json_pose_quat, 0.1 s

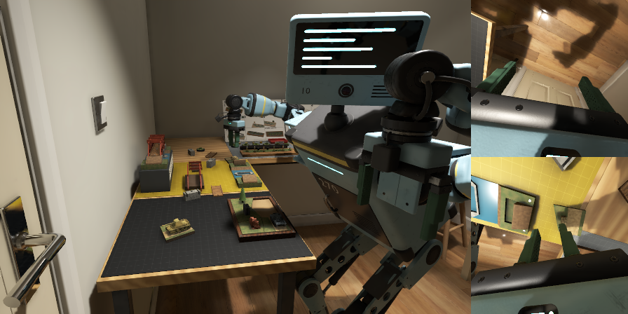R 257 -608 104, 1 1 -100, 32 -95 -1, 33. L 368 394 230, 0 0 -100, 0 100 0, 110. Base. Camera 753 689 442, -35 -89 -28, -93 36 0
{"right": {"position": [0.257, -0.608, 0.104], "rotation": [0.004, -0.987, -0.161, -0.004], "gripper": 0.033}, "left": {"position": [0.368, 0.394, 0.230], "rotation": [0.000, 0.001, -1.000, 0.000], "gripper": 0.110}, "base": [0.000, 0.000, 0.000]}

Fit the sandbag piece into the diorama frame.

{"right": {"position": [0.249, -0.637, 0.097], "rotation": [-0.001, -0.998, -0.068, -0.005]}}
